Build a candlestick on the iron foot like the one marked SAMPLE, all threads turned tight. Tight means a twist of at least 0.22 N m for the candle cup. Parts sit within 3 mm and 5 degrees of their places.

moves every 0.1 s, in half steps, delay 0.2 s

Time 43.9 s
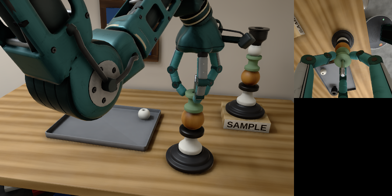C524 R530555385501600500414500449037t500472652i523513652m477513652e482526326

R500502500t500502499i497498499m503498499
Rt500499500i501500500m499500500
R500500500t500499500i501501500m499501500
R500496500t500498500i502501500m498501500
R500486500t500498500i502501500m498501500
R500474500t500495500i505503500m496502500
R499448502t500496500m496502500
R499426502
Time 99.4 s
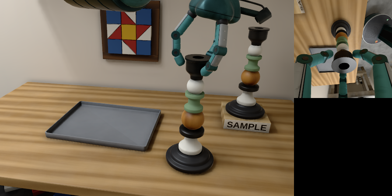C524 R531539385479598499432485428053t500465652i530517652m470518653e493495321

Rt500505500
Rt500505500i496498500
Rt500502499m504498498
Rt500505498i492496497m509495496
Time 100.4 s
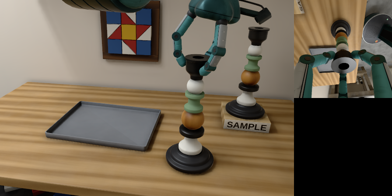C524 R531539385479598500430485430044t500470652i527515652m474515652e493495321

R497498497500610500500
R497500497500610500500
R496500499500610500500
R494498498500610500500
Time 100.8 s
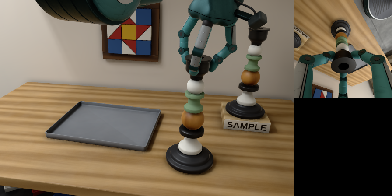C524 R531539385484598514401485495043t500470652i527515652m474515652e489498322

R494498501500610500500
R494498501500604500500
R494498501500594500500
R496498502500576500500
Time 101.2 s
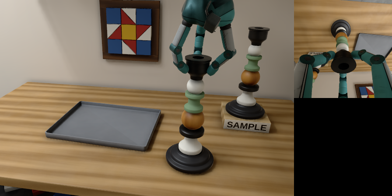C524 R531539385499598521427485566043t500470652i527515652m474515652e486493326

R497498500499542502500
R497498500502514501500
hold
hold
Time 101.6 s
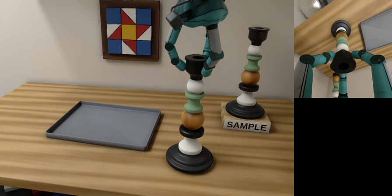C524 R531539385508598519462486591043t500470652i526515652m474515652e488479332

hold
R497498500500496500500t500505498i493496497m508495497
R499498502500488500500t500501500i499499500m501499500
R499500502500456500500t500499500i501500500m499500500
R500500500502420501500t500499500i501501500m499501500
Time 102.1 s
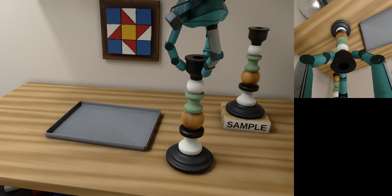C524 R531539385508598519462485591044t500470652i527515652m474515652e488480331

R501500498502400501500t500499500i502501500m498501500
R504500501501394498500t500499500
R503500503501390498500
R503502503500390500500t500500499
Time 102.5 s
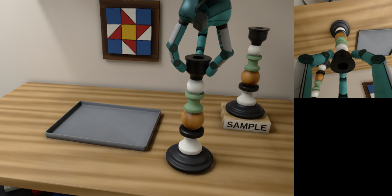C524 R530539385497598521424484563049t500467652i528516652m471517653e487491327

R503500500500392500500t500500499
R502500501501392498500
R502500501501390498500
R503500503500394500500i501500500m499501500
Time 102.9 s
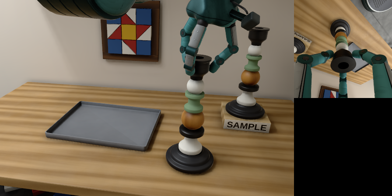C524 R530539385483598513402484491050t500466652i529517652m471517652e489498322

R504500501500428500500
R502500501501468498500t500500501
Rt500499501
hold
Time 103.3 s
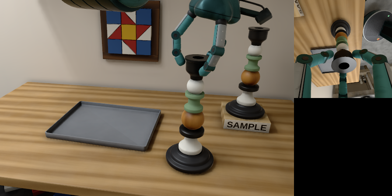C524 R531539385479598500430485430051t500466651i529517652m471517652e493495321

hold
hold
Rt500504500i497498500m504498500
Rt500505500i496498500
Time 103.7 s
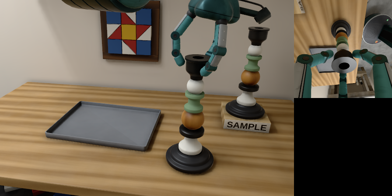C524 R531539385480598500432486428052t500465652i530517652m470517653e493495321

Rt500505500m504498500
Rt500501499m503498499
Rt500505498i492496497m508495497
Rt500509497i487493495m513493495
R498500499500516500500t500510497i486492495m513492495
R500500497499558502500
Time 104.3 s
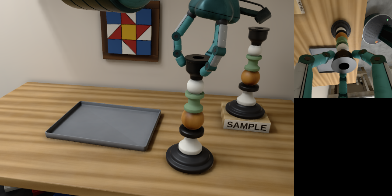C524 R531539385480598499432485428046t500469652i528516652m473516652e493495321

R498500496500594503500
R498498496500608500500i488493495
R495498496500610500500
R494500498500610500500
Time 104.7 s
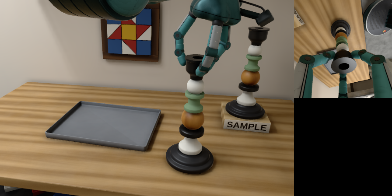C524 R531539385480598507411485457044t500470652i527516652m474515652e491498321

R494498498500610500500
R493498499499610502500
R494500501499608502500
R494498501499598502500
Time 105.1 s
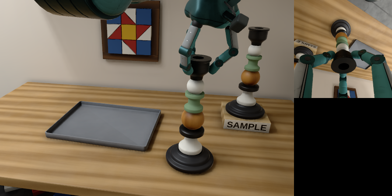C524 R531539385491598520407485533044t500470652i527515652m474515652e487496324

R493498502500588500500
R496498502500560500500
R496498502500526500500
hold
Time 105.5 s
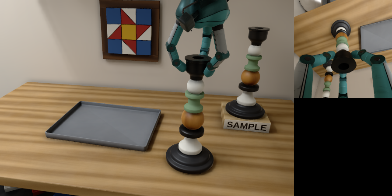C524 R531539385506598520452485586044t500470652i527515652m474515652e487484330

hold
R497498500502496501500t500508498i490494497m511494496
R499498502502488501500t500503499i496497499m504497499
R499498502502456501500t500499500i501500500m499500500
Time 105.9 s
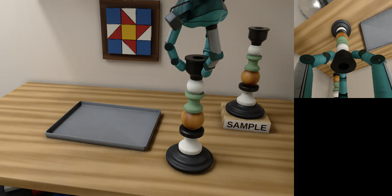C524 R530539385509598519462486591044t500470652i527515652m474515652e487479332

R499500502502420501500t500499500
R500500500500400500500t500499500i501501500m498501500
R503500500500392500500t500499500i502501500m498501500
R503500503500390500500
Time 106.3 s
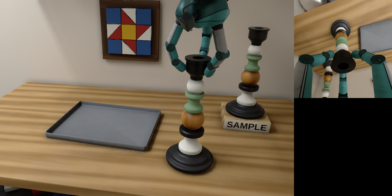C524 R530539385502598521437485577047t500467652i528516652m472516653e487488329

R503502503500390500500
R504500501501392498500t500500499
R502500501501392498500
R502500501500390500500m499500500
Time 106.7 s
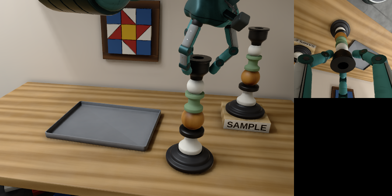C524 R530539385486598516402485511051t500466653i529517652m471517653e488497323

R502500501500394500500t500499500
R504498501503426500500
R502500501t500499501i501500500
R500500500500494500500
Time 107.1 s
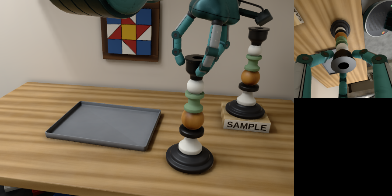C524 R530539385479598502423485439052t500466652i529517652m470517653e492496321

hold
hold
Rt500502500i499500501m502499500
Rt500505500i496498501m505497500
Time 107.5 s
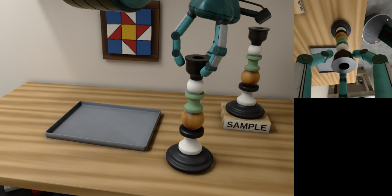C524 R531539385479598499432485428053t500465653i530517652m470517653e493495321

Rt500505500i496498500
Rt500502499i498499499m502499499
Rt500505498i493496497m507496497
Rt500509497i488493495m512493495
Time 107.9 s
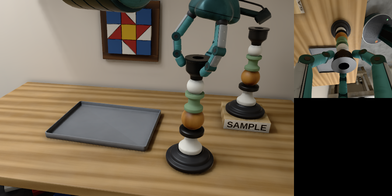C524 R531539385479598499432485428047t500469653i528516653m473516653e493495321

R500500500500502500500t500511497i486492495m514492495
R501498498500536500500
R500498497500578500500
R498498496500604500500
R498498496500610500500
